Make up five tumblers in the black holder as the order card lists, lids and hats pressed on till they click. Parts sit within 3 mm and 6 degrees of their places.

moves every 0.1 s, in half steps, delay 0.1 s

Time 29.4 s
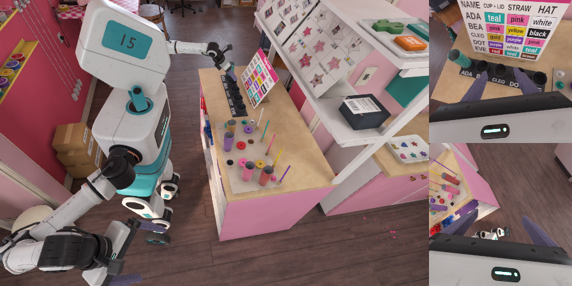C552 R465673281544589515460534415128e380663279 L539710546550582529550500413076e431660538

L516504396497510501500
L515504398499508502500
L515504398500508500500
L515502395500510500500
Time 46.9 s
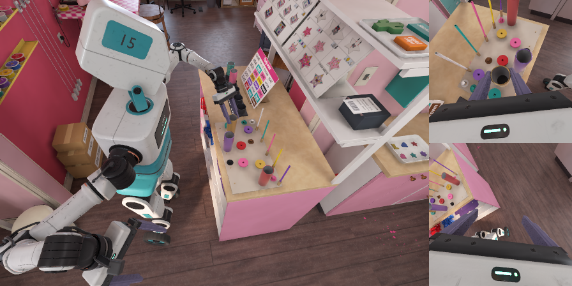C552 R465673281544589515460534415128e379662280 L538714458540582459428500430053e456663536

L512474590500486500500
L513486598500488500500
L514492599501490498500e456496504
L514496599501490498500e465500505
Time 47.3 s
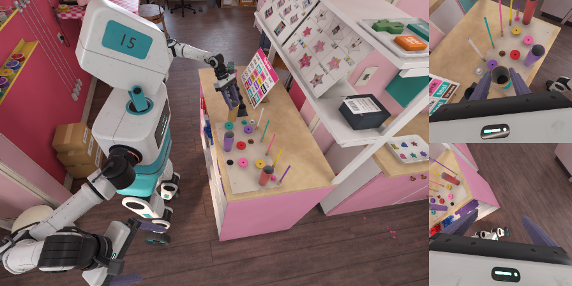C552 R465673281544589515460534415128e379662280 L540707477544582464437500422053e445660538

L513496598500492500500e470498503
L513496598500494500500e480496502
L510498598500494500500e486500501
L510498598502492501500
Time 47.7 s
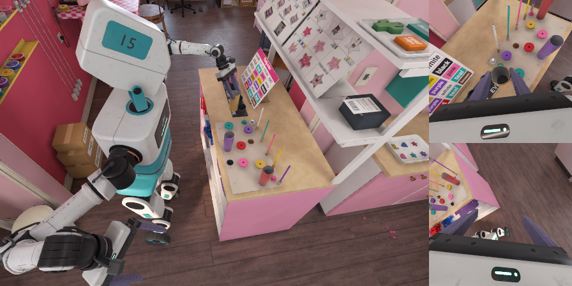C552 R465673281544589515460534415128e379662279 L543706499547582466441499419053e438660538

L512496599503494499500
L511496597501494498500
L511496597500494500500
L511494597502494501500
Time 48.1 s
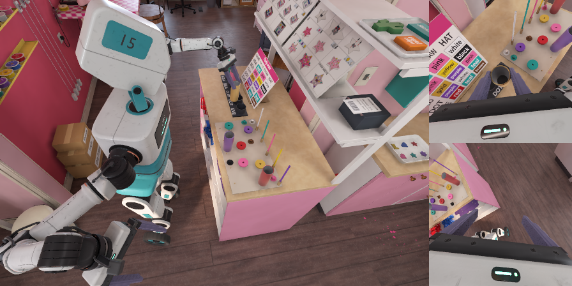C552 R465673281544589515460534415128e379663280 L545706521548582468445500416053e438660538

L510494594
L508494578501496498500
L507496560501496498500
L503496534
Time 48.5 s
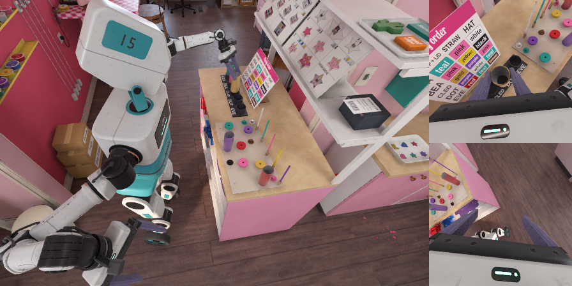C552 R465673281544589515460534415128e379663280 L547704541549582469448499415053e443660538

hold
hold
hold
L504510516
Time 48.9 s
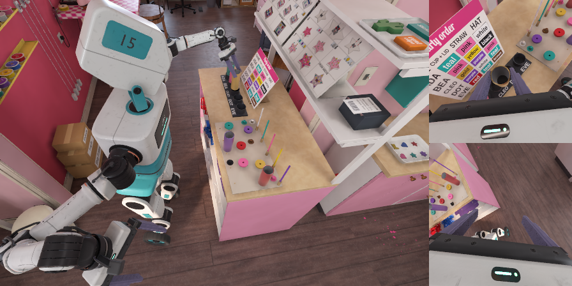C552 R465673281544589515460534415128e379663280 L547704545549582470449500414053e445660538

L510522534
L513526538
L510522534
L506518525
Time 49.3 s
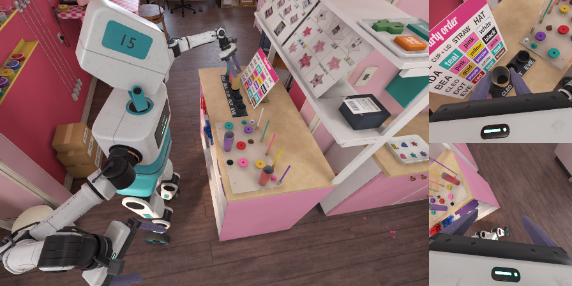C552 R465673281544589515460534415128e379663280 L549708551549582470448500414053e449661537

L503516515
L501524505
L501536503
L500546500
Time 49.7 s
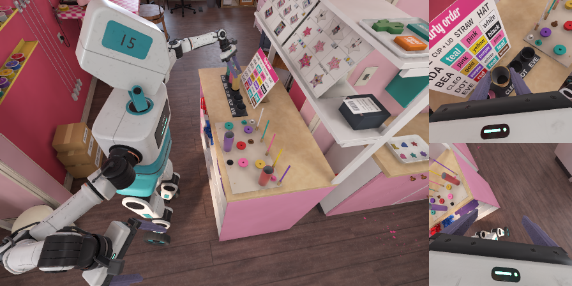C552 R465673281544589515460534415128e379663280 L550713555549582470449500414053e452662537

L499548502
L500538500
L500524500
L500510500
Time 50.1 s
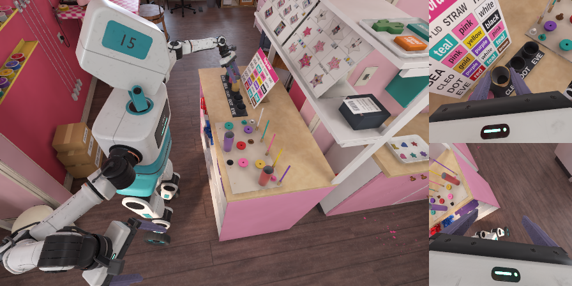C552 R465673281544589515460534415128e379663280 L550723555549582470448500414053e452663537

hold
hold
L498502499500500500523
hold
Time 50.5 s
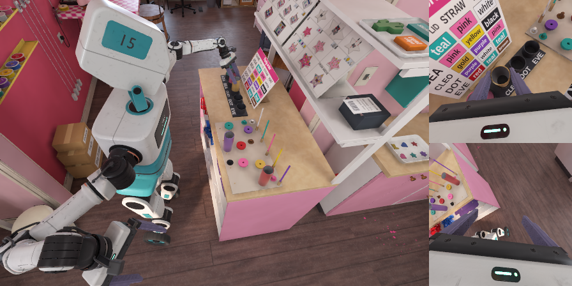C552 R465673281544589515460534415128e379662280 L550724555550582470449500414053e452663537

hold
hold
hold
hold
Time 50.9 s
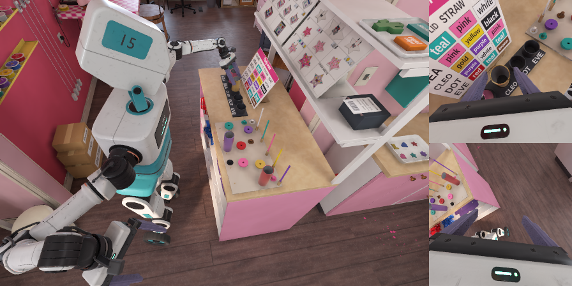C552 R465673281544589515460534415128e379663280 L550724555550582470448500414076e452663537

L499494502
L493470505
L485444505500502500500
L482428492500508500500
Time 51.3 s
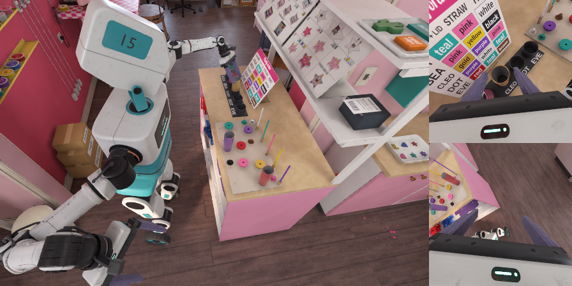C552 R465673281544589515460534415128e379663280 L548719556550582470448500414076e451663537

L479428472500512500500
L477448440500514500500
L474472413499514502500
L474490402499514502500e456496504
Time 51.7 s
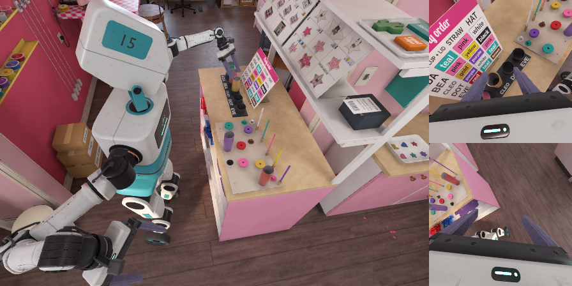C552 R465673281544589515460534415128e379662280 L544706546547582466441501419076e446660538

L476500398500514500500e459500504
L479508397498514499500e467500501
L480510396497516501500e478500501
L482508395497518501500
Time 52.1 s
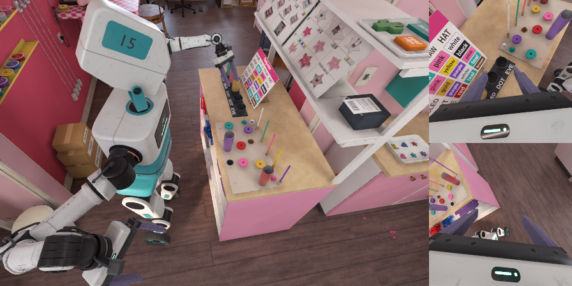C552 R465673281544589515460534415128e380663279 L539707524543582462433501426076e436660538

L487506395497520501500
L490504394499520502500
L492502394500520500500
L494502395498518499500
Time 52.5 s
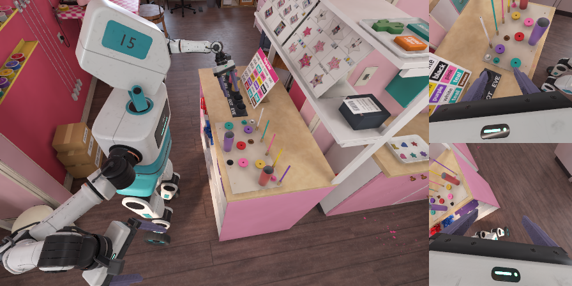C552 R465673281544589515460534415128e379662280 L536708500537582456423500436076e437660538

L493504396497514501500
L495506398499512502500
L495506398500512500500
L495508398498510499500
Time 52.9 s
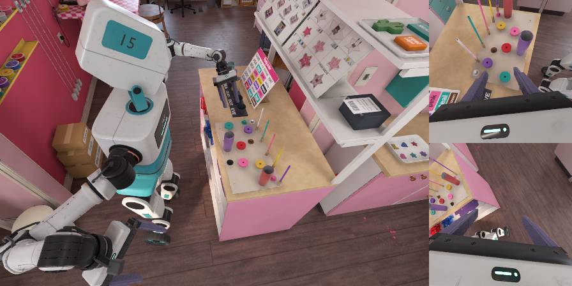C552 R465673281544589515460534415128e379662280 L535709477531582453417500445076e444660538

L492510398498508499500
L492512398500506500500
L492512398500506500500
L494510399498506499500e569506480
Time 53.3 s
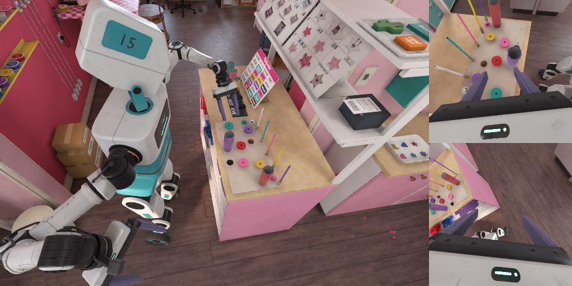C552 R465673281544589515460534415128e379662280 L534711454529582451414500450076e455663536

L494510404498504499500
L493510417500504500500
L493510436
L497504466
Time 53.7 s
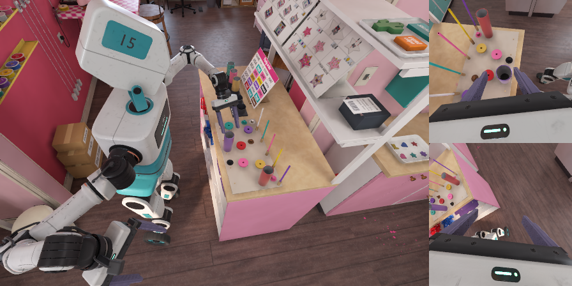C552 R465673281544589515460534415128e379662280 L532714434527582450412500453076e471664531

L499500490
hold
hold
L500518500
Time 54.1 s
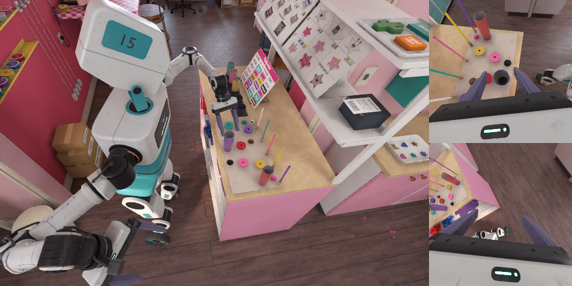C552 R465673281544589515460534415128e379662280 L532714431527582450412500453076e474665529

L500536500
L500540500
L500536500
L500528500
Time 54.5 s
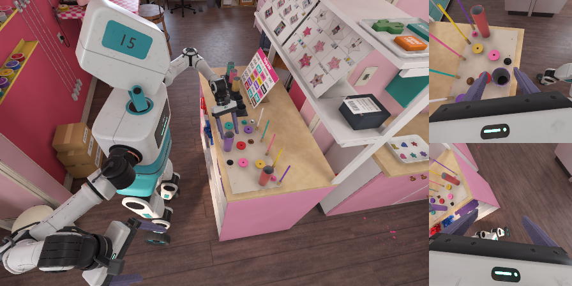C552 R465673281544589515460534415128e379662280 L532721431527582450412500453076e474667529

L500516500
L500508500
hold
hold
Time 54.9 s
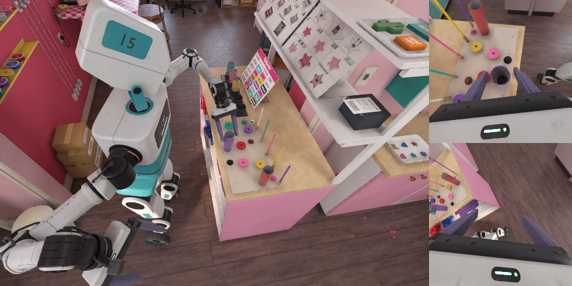C552 R465673281544589515460534415128e379662280 L532724431527582450412500453076e474668529

L500500500500500500460
L500500500500500500460
L500500500500500500460
L500500500500500500460
L499500502500500500490
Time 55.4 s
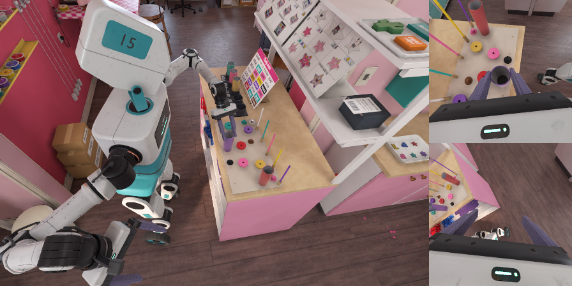C552 R465673281544589515460534415128e379662280 L532724431527582450412500453053e474668529

L499500502500500500490
L501498503500500500490
L502488508
L503476518
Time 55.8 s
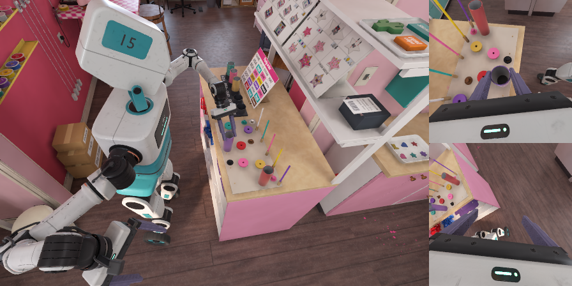C552 R465673281544589515460534415128e379662280 L532724431527582450412500453053e474668529

L506470541
L510468566
L512470583
L514474591
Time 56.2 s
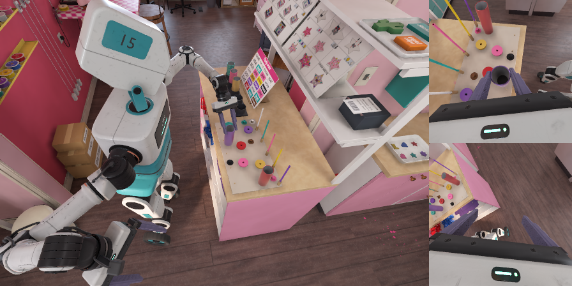C552 R465673281544589515460534415128e379662280 L534718440527582450412500453053e467666532

L515478594500498500500
L515480597
L515482597500498500500
L515484597500496500500
